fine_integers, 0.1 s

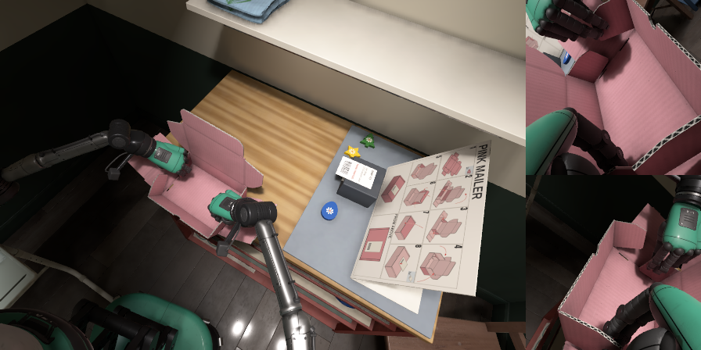R 481 -211 911, 4 -1 -100, 28 96 0, 0, tips 15 39 124, 23 52 125, 6 51 125, -10 41 58, -21 41 52. L 593 -12 893, 37 -2 -93, 8 100 1, 0, tips 14 -38 124, 23 -51 124, 7 -51 125, -10 -43 56, -22 -42 51. Base. Camera 250 -365 1640, 49 12 -87, 33 -94 6
48091,-21148,91121,4429,30660,-77,0,1534,3861,12357,2333,5194,12479,628,5091,12460,-957,4098,5756,-2147,4055,5177,59349,-1181,89257,1113,27651,-95,0,1423,-3823,12384,2262,-5088,12435,705,-5069,12540,-1009,-4300,5576,-2182,-4166,5058,0,0,0

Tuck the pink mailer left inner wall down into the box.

49117,-21274,90282,4817,31396,104,58,1743,5862,11525,2116,4281,12094,531,4125,11957,-1057,4198,5656,-2121,4074,5130,59453,-1201,88982,1128,27695,-73,0,1539,-5826,11583,2076,-4203,12041,539,-4067,12036,-1021,-4327,5556,-2110,-4088,5110,7,1,1
